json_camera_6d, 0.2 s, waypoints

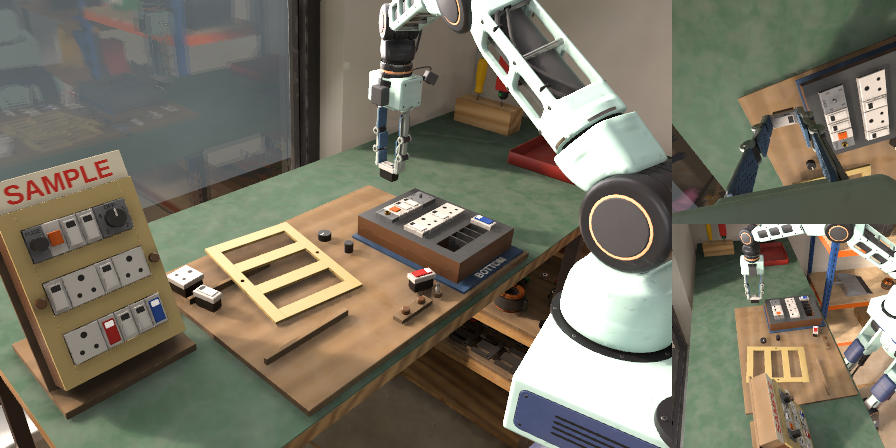R 116 -137 1254, -1 87 49, 63 39 -67, 43. Base. Camera 611, 2 -87 -49
{"arm": {"position": [0.116, -0.137, 1.254], "rotation": [0.775, -0.300, 0.556, 0.631, 0.389, -0.671], "gripper": 0.043}, "base": [0.000, 0.000, 0.000]}

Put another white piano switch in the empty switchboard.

{"arm": {"position": [0.127, -0.145, 1.234], "rotation": [0.612, -0.377, 0.695, 0.791, 0.308, -0.529], "gripper": 0.035}, "base": [0.000, 0.000, 0.000]}
